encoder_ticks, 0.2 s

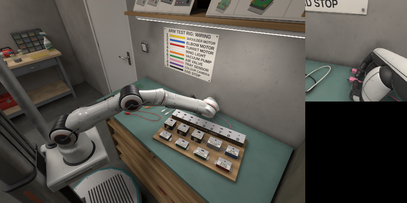R joints 22 63 52 45 60 -69, 872 -103 9, 5 54 -84, 99 9 11, 0, tips 24 53 154, 26 81 157, 9 61 91, -14 58 82, -30 58 74. Torso joints 504. Base. Camera 187 -664 731, 38 70 -60, 85 -52 -7
2299,2763,2640,2562,2736,1266,0,24,53,154,26,81,157,9,61,91,-14,58,82,-30,58,74,504,0,0,2048

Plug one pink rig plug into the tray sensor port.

2299,2750,2641,2552,2743,1277,0,26,61,151,27,72,152,9,63,89,-15,60,80,-30,59,73,504,0,0,2048
